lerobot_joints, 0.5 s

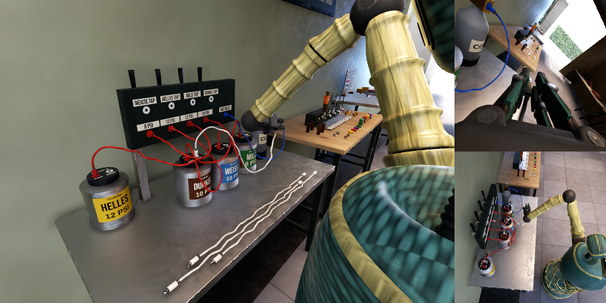R joints 153 20 4 115 -102 -86 -64, 680 -535 344, 11 -96 -27, -90 -21 39, 14. Torso joints 502. Base. Camera 81 315 638, 69 -60 -39, -66 -75 0
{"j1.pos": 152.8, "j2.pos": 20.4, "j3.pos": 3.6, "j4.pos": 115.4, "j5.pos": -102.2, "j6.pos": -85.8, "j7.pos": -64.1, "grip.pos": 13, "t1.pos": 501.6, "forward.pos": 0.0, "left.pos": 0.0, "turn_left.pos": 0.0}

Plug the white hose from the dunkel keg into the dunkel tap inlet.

{"j1.pos": 160.6, "j2.pos": 18.9, "j3.pos": 7.8, "j4.pos": 115.9, "j5.pos": -112.7, "j6.pos": -73.7, "j7.pos": -85.5, "grip.pos": 0, "t1.pos": 501.0, "forward.pos": 0.1, "left.pos": 0.0, "turn_left.pos": 0.0}
